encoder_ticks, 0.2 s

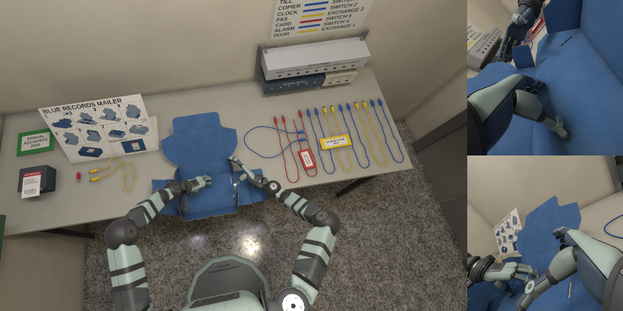R joints 78 46 52 82 -41 -13 -7, 574 -117 953, 3 99 -11, 100 -3 -1, 81, tips 13 -32 89, 18 110 90, 3 111 91, -11 111 88. L joints 104 9 28 78 -9 -13 -68, 556 15 861, 3 -5 -100, -40 92 -6, 81, tips 12 15 100, 18 -89 104, 3 -90 105, -10 -90 102. Torso joints 763. Base. Camera 234 -78 2084, 35 -6 -94, -19 -98 0
2932,2573,2644,2980,1580,1898,1965,81,13,-32,89,18,110,90,3,111,91,-11,111,88,3233,2145,2363,2941,1945,1905,1270,81,12,15,100,18,-89,104,3,-90,105,-10,-90,102,763,0,0,2048

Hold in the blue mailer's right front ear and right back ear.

2936,2600,2623,3041,1559,1918,1915,81,12,-32,89,18,110,90,3,110,92,-11,111,87,3218,2130,2359,2918,1963,1890,1279,81,13,16,100,18,-89,104,1,-93,105,-10,-89,102,762,0,0,2048
